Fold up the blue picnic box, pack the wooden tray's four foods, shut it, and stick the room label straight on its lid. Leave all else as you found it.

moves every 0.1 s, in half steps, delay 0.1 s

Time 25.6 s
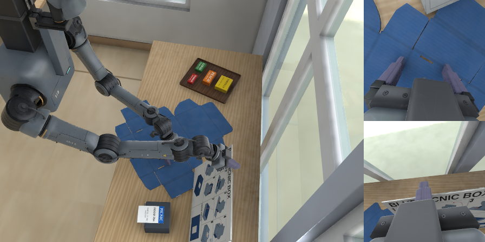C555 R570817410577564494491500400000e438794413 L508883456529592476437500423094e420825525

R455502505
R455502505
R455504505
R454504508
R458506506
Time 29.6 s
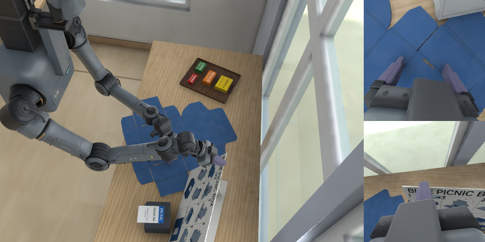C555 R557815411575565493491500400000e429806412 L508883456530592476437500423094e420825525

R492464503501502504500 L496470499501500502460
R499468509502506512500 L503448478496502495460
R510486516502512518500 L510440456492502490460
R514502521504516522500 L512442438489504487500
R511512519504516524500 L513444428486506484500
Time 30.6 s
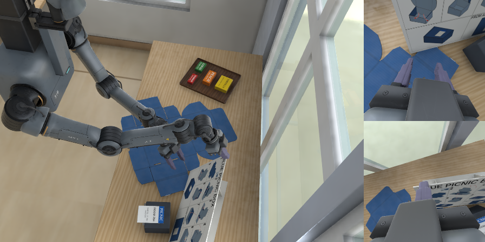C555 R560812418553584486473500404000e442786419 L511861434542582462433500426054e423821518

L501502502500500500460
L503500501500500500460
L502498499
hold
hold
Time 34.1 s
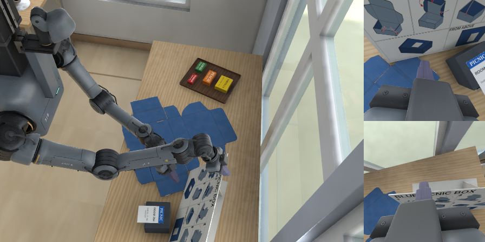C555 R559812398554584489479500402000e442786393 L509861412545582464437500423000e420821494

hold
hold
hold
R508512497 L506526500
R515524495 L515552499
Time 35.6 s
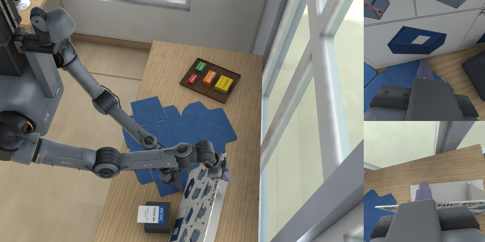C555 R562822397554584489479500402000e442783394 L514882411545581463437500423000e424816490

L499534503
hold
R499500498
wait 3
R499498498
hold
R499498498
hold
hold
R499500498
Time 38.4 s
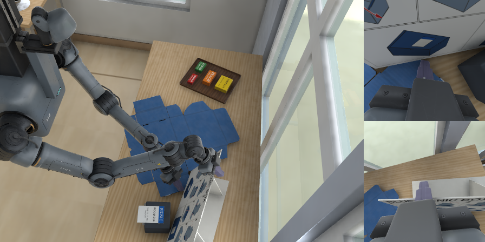C555 R553814399558581488478501402000e435798391 L515879410544582463436499423000e423817490

R498520501501500502505
hold
L508498497
hold
hold
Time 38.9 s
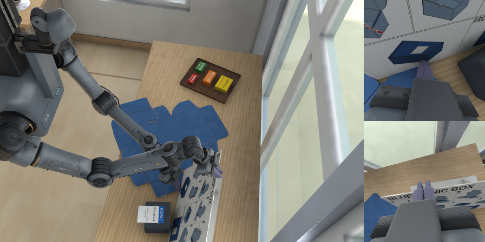C555 R552816399558581489478502402000e435798391 L513880410543582463436499423000e423817490

hold
R484488503 L487474511
R464476506501498502500 L474450522
R441496514499496504500 L463454545501494502500
R429522521499492504500 L459466565500488506500
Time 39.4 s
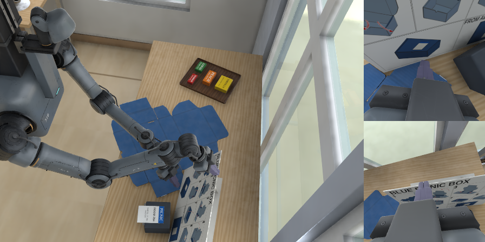C555 R545813400556582489480501402000e431803391 L508872415544582464438499422000e417823496

R424538525500490506500 L457478581501484510500
R424542525499490509500 L454490593502480512500
R426544524499490509500 L456494596502478512500
R426548524500490506500 L456494598503478509500
R428552525500488506500 L454494599503480509500
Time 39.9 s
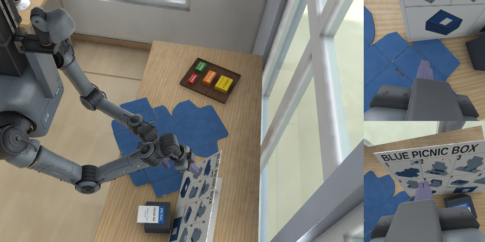C555 R526823406553585494488500401000e420815392 L497868437542586471451495413000e405830506

R431554527499488509500 L454494599502480512500
R435556527499488509500 L454494597502478512500
R440560528501488508500 L456492596502478512500
R444564528501488508500 L454492599502478512500
R451566528499488509500 L454494597502478512500
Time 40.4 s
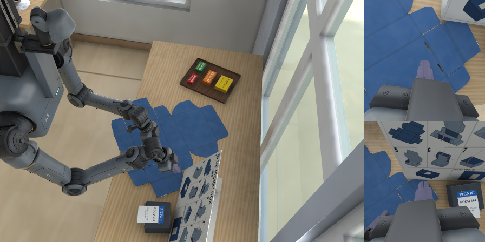C555 R508838414547588499500499400000e404826394 L485865463538591481469492405000e387835514

R454566527498488507500 L453494595504480511500
R457568528500488506500 L453494595504480511500
R457570528501488508500 L449496595502478512500
R458572530499488509500 L443498592502476512500
R459570529499488509500 L440504587502476512500
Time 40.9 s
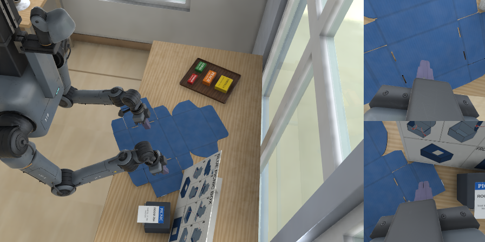C555 R495857421540592504512499401000e391831395 L471863489531594489489492401000e371835513

R459570527501488508500 L434508585503476514500
R457570528501488508500 L426512579503476514500
R461566527500490506500 L422516572505476513500
R476540515499494504500 L418520567505476513500
R493512505 L419520565502476512500e434474487
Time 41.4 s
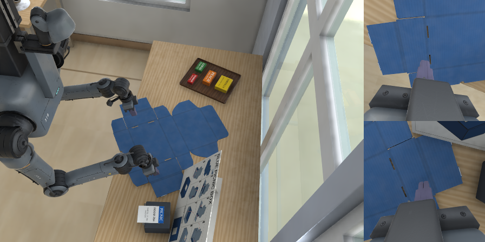C555 R484876429533594507522500402000e381834395 L449867513520598498515495401000e350831513

R502500499 L418522563502476512500e436472474
L418522561502476512500e441472478
L419528560503478514500e447472489
L428534555502480512500e453474504
L455548535503486508500e469484513
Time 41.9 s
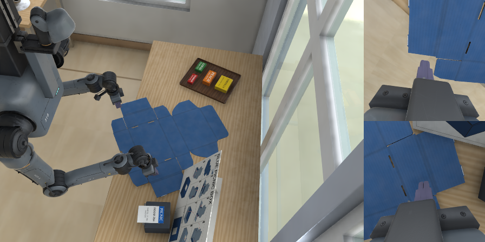C555 R484875429532594507522500402000e382834396 L429873527509600502534499406000e337825507

L483560517e489494510
L499566504e502502506
L504562501e506504500
L503538501e504504501
L500512500e502500499
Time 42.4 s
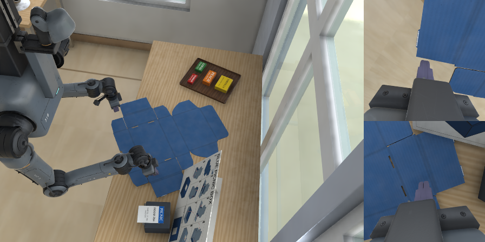C555 R484875429533594507522500402000e382834396 L425889531507600504539501408000e334823508

hold
hold
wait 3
R501502502
hold
R500500500
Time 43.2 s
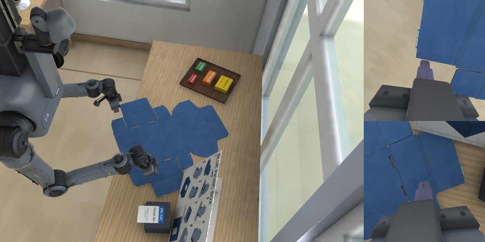C555 R484876429533594507522500402000e382834396 L425889531507600504538501408000e334823508

hold
hold
R499522498 L509500501
R499540496 L516500503
R499538496
R497526499
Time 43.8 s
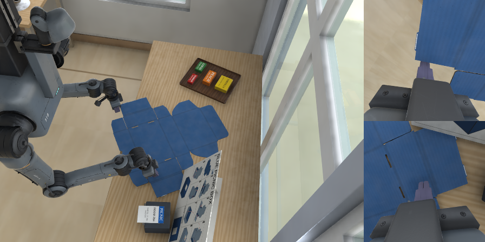C555 R484881428532594507522500402000e381834394 L427889531507600504538501408000e336824508

R494520500
R494520500 L500500500
R492526501
R490532501
hold
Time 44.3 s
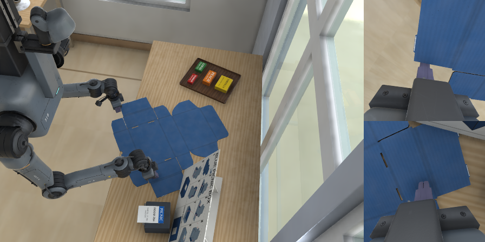C555 R484883428534594507522500402000e381834394 L428889531507600504538501408000e336824509

R490534501
hold
hold
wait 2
L493498505
hold
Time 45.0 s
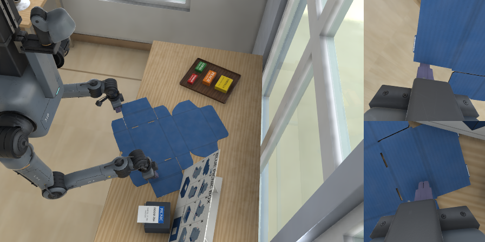C555 R484883428534594507522500402000e380834394 L428889531507600504538500408000e336824509

hold
hold
hold
L501500504
L509500507500502500500
L512500509
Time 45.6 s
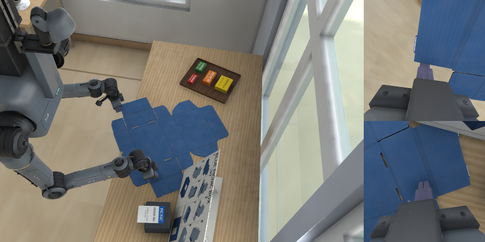C555 R484883428534594507522500402000e380834394 L428889532507600503538500407000e337825508

L512498511500502500500
L515498512500504500500
L517498513501504497500
L515498512501504497500
L515498512502504499500
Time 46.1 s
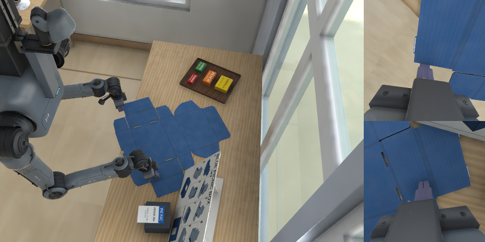C555 R485883429535593508522500402000e381834393 L432889533507600503535500406000e340826507

R480534498 L515498512502504499500
L515498514
L510498509499502498500
L503498508
hold
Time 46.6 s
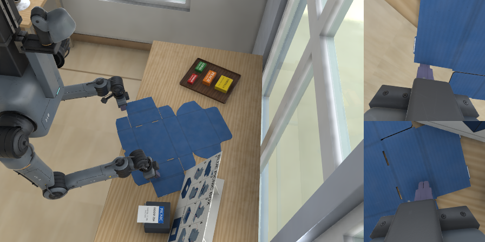C555 R486883429536593508522500402000e381834393 L435889534507600502532500405000e344828507

hold
L503498508
L507498508502502499500
L512498511
L512498511501502497500
L510498509501502497500
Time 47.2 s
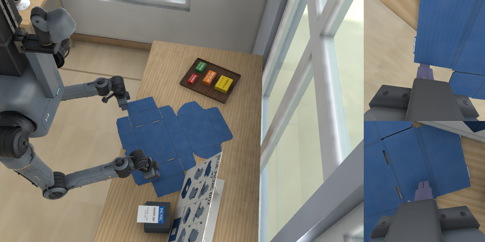C555 R486883429536593508522500402000e381834393 L436889535506600502531500405000e346829507

L510498509501502497500
L512498511501504497500
L512498511
L512498509501502497500
L512498509501502497500
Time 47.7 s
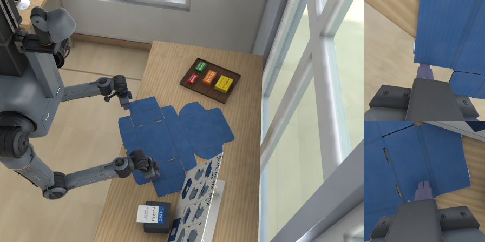C555 R486883429536593508522500402000e381834393 L439889536507600502529500404000e348830507

L512498509501502497500
L510498509502502499500
L507498508502502499500
hold
hold
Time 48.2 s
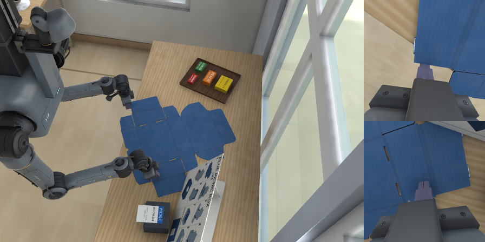C555 R486883429536593508522500402000e381834393 L441889537506600502527500404000e351831508

hold
hold
hold
hold
hold
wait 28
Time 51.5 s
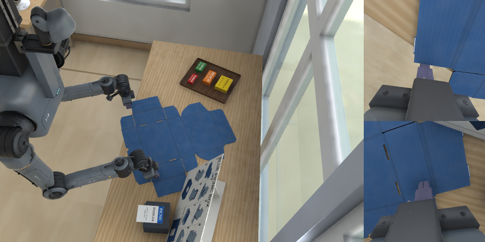C555 R486883429535593508522500402000e380834393 L442888537507600502527500404000e351831508

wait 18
R484510497 L487488498e488496502
R490488497 L479474495e481494500
R503466501499500503500 L482458496500500500500e487496498
R524452507501502497500 L500446500499500498500
R548464517501504491500 L530452502502502489500
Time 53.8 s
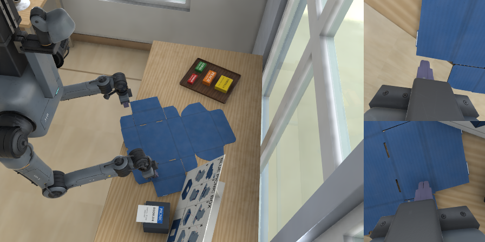C555 R484880429533594507522500402000e382834395 L439883537507600503527501404000e349830508

R562486527502506487500 L551468505504506482500
R566496532502508482500 L560486508507506476500
R568498531502510482500 L567498508507506472500
R568500531502510482500 L568502508506508470500
R566500532504508482500 L566500506505508473500
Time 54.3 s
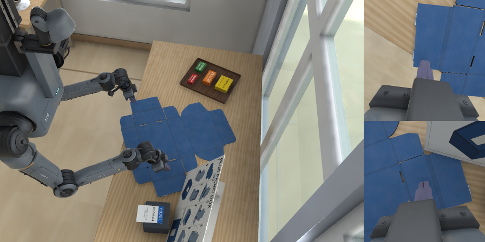C555 R500875436545589506516499401000e394830394 L452875538525597506522500403000e352831507

R566498532504508482500 L539500503503504484500
R562498531502508482500 L511500502
R537498521
R511500507501502496500
hold
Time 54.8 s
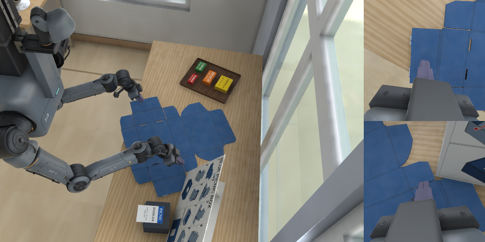C555 R517875443558582505509499400000e405825398 L461875540537592507519500402000e356832504

hold
R500500500
hold
L502502499
L504502499
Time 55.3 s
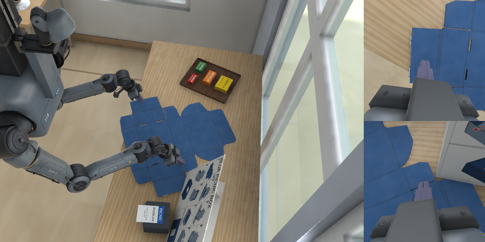C555 R517875443558581505508500400000e405825398 L461875539537592507519500402000e355832504

L504502499
hold
hold
hold
R499502498 L501500497
R499500492 L502500493500502500500 B500501502
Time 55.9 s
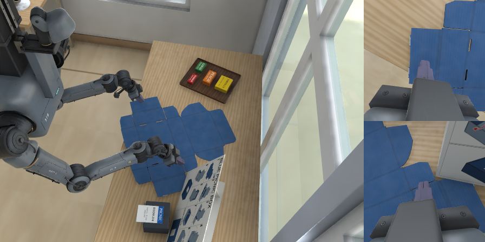C555 R516875443558581505508500400000e405825398 L461875539537593507519500402000e356832505

R497500484501502502500 L502500489 B501503505
R495500479 L505500483502502499500 B501504507
R495502474500504500500 L506498481502504499500 B502505508
R492502465 L506500475500504500500 B502507510
R491500457500506500500 L508500468498504501500 B502508512
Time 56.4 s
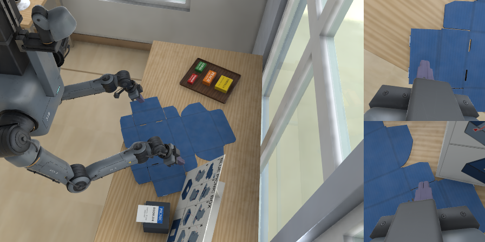C555 R516875443558581505509500400000e405826398 L461875539537592508519501402000e353832511

R490498455500506500500 L509500465500506500500 B502508513
R487502452500506500500 L509500461500506500500 B503509515
R488502443500506500500e478508467 L509502454500508500500 B503511517
R487500439500508500500 L512500451499508498500 B503512518
R488498436500508500500 L512500451499508498500 B503512519
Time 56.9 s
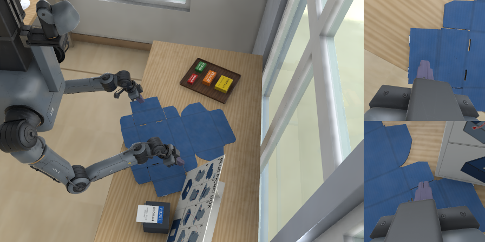C555 R516875443558582505509500400000e404829398 L462875539537592508519501402000e351832525

R484502431500508500500 L512500445498508501500 B503513520
R487500426500508500500 L515500442498508501500 B502514521
R486500424500510500500 L517500441500510500500 B502514522
R483502423500510500500 L515500440500510500500 B503515523
R482502419500510500500 L515500435500510500500 B503515524
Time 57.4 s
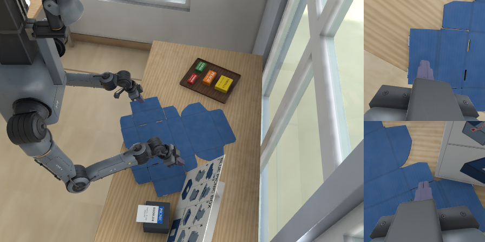C555 R516875443558581505508500400000e403831401 L462875539538592508518501402000e352833546

R484500419500510500500 L516498437500510500500 B503515524
R482500419500510500500 L514500438500510500500 B504515524
R480500420500510500500 L513500436498510501500 B504515523
R483500421500510500500 L513500436498510501500 B504515523
R483500421500508500500 L512500437500510500500 B504515523
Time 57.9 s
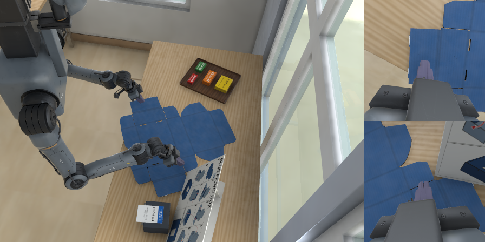C555 R516875443558581505508500400000e401833404 L462875539538592508519500402000e355833559

R481500422500508500500 L511500441500508500500 B504515523
R480500426500510500500e466500476 L512500443500508500500 B504514522
R481502428498510501500 L510500444500510500500 B504513521
R482500430498508501500 L510500444500508500500 B504513520
R482500436500506500500 L509498448498508501500 B503512520
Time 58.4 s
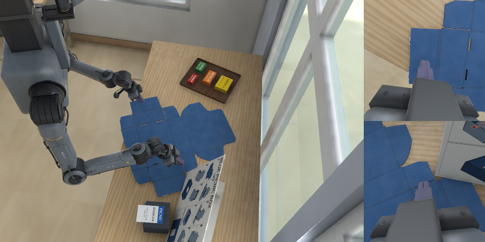C555 R516875442558581504508500400000e399833411 L461876539538592508518501402000e360833573

R484500442500506500500 L508500457500508500500 B503511518
R484502444500508500500 L506502456500506500500 B503511517
R490500448500508500500 L509500459500506500500 B503510515
R491500457500506500500 L509498465498506501500 B502508513
R492500460500504500500 L508500469500504500500 B502507511
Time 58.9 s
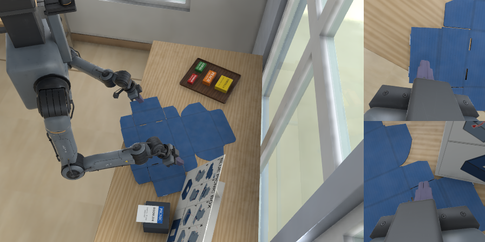C555 R516875443558581505508500400000e397833416 L461875539538592508519501402000e361833577

R492500465500504500500 L505502471500504500500 B502506510
R495500474 L506500481 B502505508
R495500480500502500500 L504500486500502500500 B501504506
R497500484 L502500489500502500500 B501503504
R497500492 L499500492 B500502503
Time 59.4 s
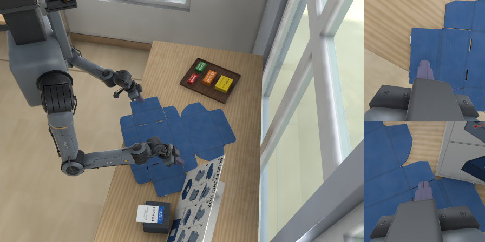C555 R516875443558581505508500400000e396833420 L461875539537592508519501402000e363833579

hold
hold
hold
hold
hold
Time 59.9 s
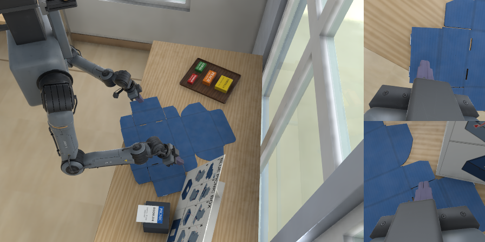C555 R516875443558581505509500400000e396833420 L460875539537592508519501402000e362833579

hold
hold
R513510500 L500512500
R527522499 L500524500
R534524499 L502528499498500501500
R529526498499500498500 L503526501
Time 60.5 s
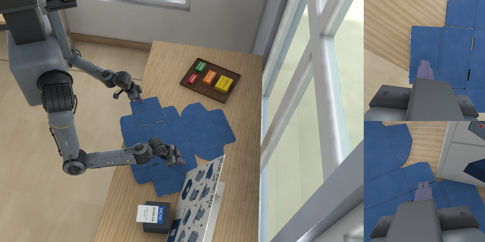C555 R519878443558581505509500400000e401833420 L461879539537592508519501402000e361834578

R516526498 L500522500
R502528499 L498516501
R498526501 L498512501
R496532499 L500512500
R496534499 L500512500
